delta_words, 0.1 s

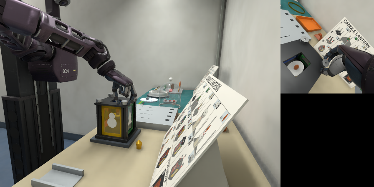R -55 153 609, 2 100 4, 100 -2 -6, 26, tips 12 19 105, 21 59 105, 5 58 105, -9 35 48, -18 35 43. Base. Camera 287, 0 20 98, 100 -2 0

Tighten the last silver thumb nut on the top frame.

R right 1 ccw 23 tipright 1 open 1t500500500i500499500m501501500r500499506l501499504 B500500500
